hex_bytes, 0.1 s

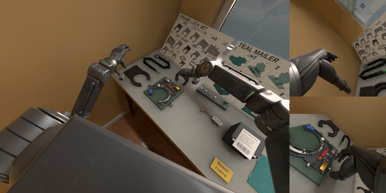R 226 513 437, 0 100 2, -66 -1 75, 36, tips 13 15 105, 20 64 106, 5 64 106, -8 34 55, -18 33 50. L -96 370 483, 28 71 64, -28 70 -65, 81, tips 13 10 103, 18 -89 104, 3 -90 105, -11 -90 102, -24 -88 86. Base. Camera 1367, 0 84 54, 100 0 0

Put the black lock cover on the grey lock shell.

7EF7A37BC8008008008D6800800800800800800800800800800800800800800800800800800800800800000800800800800800800800800800800800800800800800800800800
